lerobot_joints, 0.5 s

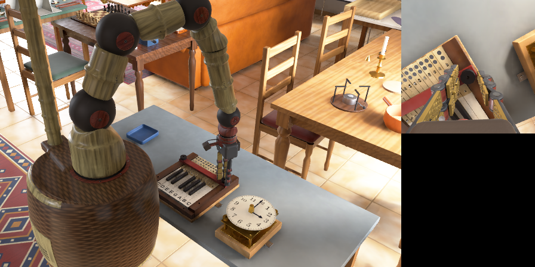R joints 9 24 46 94 0 15 10, 498 -76 83, 0 0 -100, -34 -94 0, 35. Torso joints 340. Base. Camera -385 -969 1095, 54 64 -54, 77 -64 2
{"j1.pos": 9.3, "j2.pos": 24.4, "j3.pos": 46.1, "j4.pos": 94.0, "j5.pos": -0.1, "j6.pos": 15.0, "j7.pos": 10.3, "grip.pos": 27, "t1.pos": 339.7, "forward.pos": 0.0, "left.pos": 0.0, "turn_left.pos": 0.0}

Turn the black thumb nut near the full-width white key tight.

{"j1.pos": 9.4, "j2.pos": 24.4, "j3.pos": 46.2, "j4.pos": 93.8, "j5.pos": 0.7, "j6.pos": 15.3, "j7.pos": -53.8, "grip.pos": 27, "t1.pos": 339.7, "forward.pos": 0.1, "left.pos": 0.0, "turn_left.pos": 0.0}
